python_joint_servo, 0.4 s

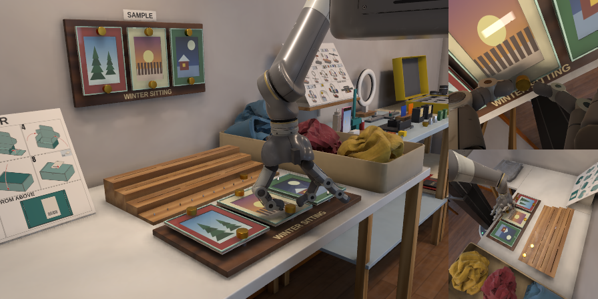R joints 65 82 34 132 71 -58 50, 306 -105 51, -7 -6 -100, -74 -67 9, 29, tips 0 -27 157, 30 123 158, 0 25 160, -30 120 161. Torso joints 990. Camera 16 666 401, 50 -83 -25, -86 -51 -3
arm.servo_j([1.130, 1.425, 0.599, 2.309, 1.240, -1.008, 0.870])
arm.gripper.move(0.029)
arm.move_thumb(0.000, -0.027, 0.157)
arm.move_index(0.030, 0.123, 0.158)
arm.move_middle(0.000, 0.025, 0.160)
arm.move_ring(-0.030, 0.120, 0.161)
torso.move(0.990)

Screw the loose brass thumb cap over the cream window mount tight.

arm.servo_j([1.155, 1.391, 0.591, 2.333, 1.235, -0.988, 0.850])
arm.gripper.move(0.030)
arm.move_index(0.030, 0.124, 0.158)
arm.move_middle(0.000, 0.026, 0.160)
arm.move_ring(-0.030, 0.125, 0.157)
